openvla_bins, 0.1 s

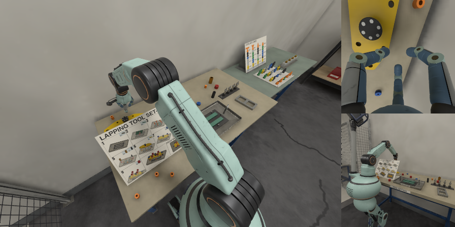R -295 -42 812, -16 52 84, -27 -84 47, 38, tips 0 -27 147, 23 13 147, -23 14 147. Base. Camera 694, 0 -64 -77

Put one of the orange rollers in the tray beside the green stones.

111 131 127 130 125 125 68 128 128 128 128 128 128 128 128 128 128 128 128
